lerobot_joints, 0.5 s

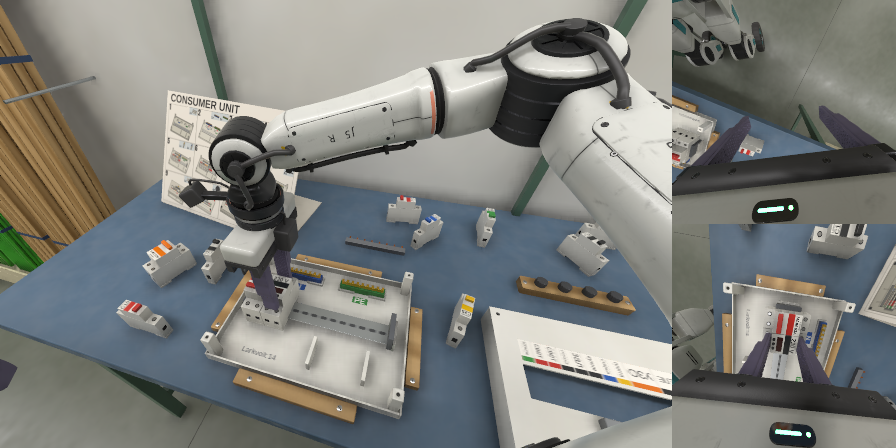R joints 107 12 -108 91 -73 76 17, 443 -13 76, 0 0 -100, 84 -54 0, 46. L joints 115 77 -98 119 103 -102 43, 360 353 163, 0 0 -100, 0 100 0, 128. Torso joints 347. Base. Camera 150 -25 473, 71 -23 -67, -30 -95 0
{"right_j1.pos": 106.6, "right_j2.pos": 12.3, "right_j3.pos": -108.1, "right_j4.pos": 91.2, "right_j5.pos": -73.5, "right_j6.pos": 75.9, "right_j7.pos": 17.2, "right_grip.pos": 36, "left_j1.pos": 115.5, "left_j2.pos": 76.9, "left_j3.pos": -98.2, "left_j4.pos": 118.9, "left_j5.pos": 103.1, "left_j6.pos": -101.7, "left_j7.pos": 42.9, "left_grip.pos": 100, "t1.pos": 346.5, "forward.pos": 0.0, "left.pos": 0.0, "turn_left.pos": 0.0}

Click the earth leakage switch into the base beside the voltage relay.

{"right_j1.pos": 108.5, "right_j2.pos": 13.9, "right_j3.pos": -106.8, "right_j4.pos": 92.2, "right_j5.pos": -72.0, "right_j6.pos": 77.7, "right_j7.pos": 16.6, "right_grip.pos": 43, "left_j1.pos": 115.4, "left_j2.pos": 76.9, "left_j3.pos": -98.3, "left_j4.pos": 119.0, "left_j5.pos": 103.1, "left_j6.pos": -101.6, "left_j7.pos": 43.0, "left_grip.pos": 100, "t1.pos": 346.5, "forward.pos": 0.0, "left.pos": 0.0, "turn_left.pos": 0.0}
